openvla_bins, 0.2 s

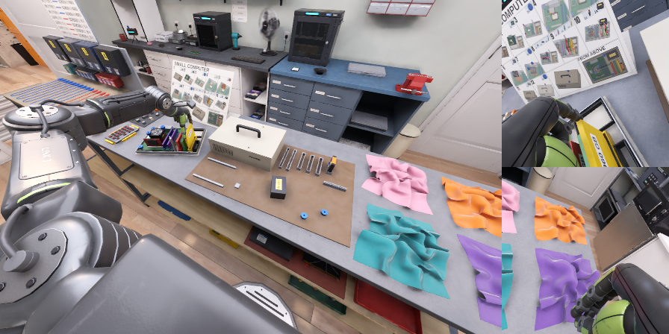R 568 244 254, 0 67 74, 89 -34 31, 0, tips 14 43 123, 24 50 125, 6 51 126, -10 41 60, -21 40 55. L -293 -177 778, 0 67 74, -4 74 -67, 67, tips 15 9 124, 15 -102 125, 6 -45 63, -11 -43 56, -22 -42 51. Base. Head 28 48. Camera 571, 0 -67 -74

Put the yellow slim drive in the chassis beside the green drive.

128 128 128 128 128 128 0 128 128 128 128 128 128 128 128 128 128 128 128 128 128 128 128 130 131 130 128 128 139 128 128 128 128 128 128 128 128 128 128 128 128 128 128 128 128 128 128 128 128
